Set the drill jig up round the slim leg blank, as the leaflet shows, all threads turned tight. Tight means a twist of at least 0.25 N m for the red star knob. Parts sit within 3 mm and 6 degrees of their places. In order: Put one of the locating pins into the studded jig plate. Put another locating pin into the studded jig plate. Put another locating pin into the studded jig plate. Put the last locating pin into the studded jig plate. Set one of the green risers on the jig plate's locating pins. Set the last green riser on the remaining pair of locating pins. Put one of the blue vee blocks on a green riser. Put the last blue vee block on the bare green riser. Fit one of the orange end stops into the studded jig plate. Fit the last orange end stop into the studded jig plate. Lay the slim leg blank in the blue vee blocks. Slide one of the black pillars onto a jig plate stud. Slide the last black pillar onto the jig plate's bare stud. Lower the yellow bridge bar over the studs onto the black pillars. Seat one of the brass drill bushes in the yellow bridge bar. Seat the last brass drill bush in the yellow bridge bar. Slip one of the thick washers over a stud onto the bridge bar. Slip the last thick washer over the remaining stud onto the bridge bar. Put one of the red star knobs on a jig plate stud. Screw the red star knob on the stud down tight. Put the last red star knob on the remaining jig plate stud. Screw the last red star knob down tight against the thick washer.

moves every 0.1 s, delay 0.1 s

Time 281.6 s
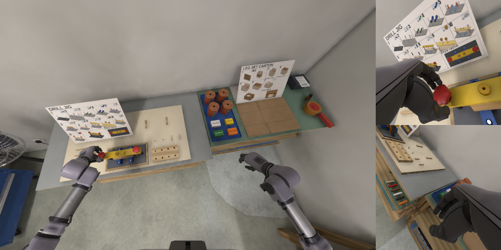C566 R578684273500600500443500582022t515529624i522566626m505565625r489540566l473538560e609624175 L365692288501600500565500424045t515484624i523423625m505423625r489460566l473462560e384628188 E500566

L499500501500443501500
L500500500499444501500
L500500500499444501500
L500500500499443501500
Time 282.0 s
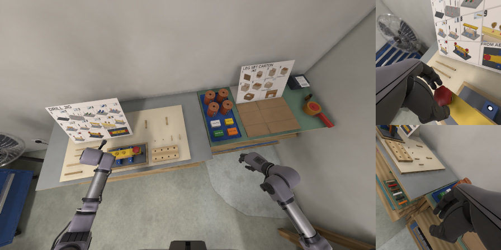C566 R578684273500600500443500582022t515529624i522566626m505565625r489540566l473538560e609624175 L364692288501600500599499485045t515484624i523423625m505423625r489460566l473462560e398640199 E500566

L500500500499446501500t500499500i500501500m500501500
L500499501499461500500t500500501i500505500m500504500
L500498500499477500500m500505500
L500500499499490500500i500505500
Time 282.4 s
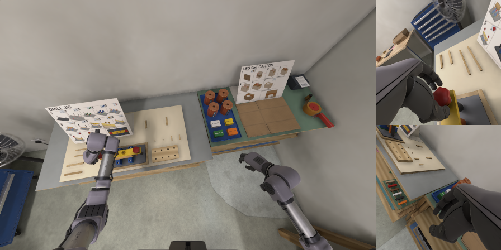C565 R577684273500600500443500582022t515529624i522566626m505565625r489540566l473538560e609624175 L364692288500600501586499551042t515484625i523427625m505426625r489460566l473462560e407644221 E500566

Li500505500m500505500
L500500501t501495499i500502500m500501500
Lt501484497i500506498m500506498r500500498l500500498
Lt500496500i500501500m500502500r500500501l500499500
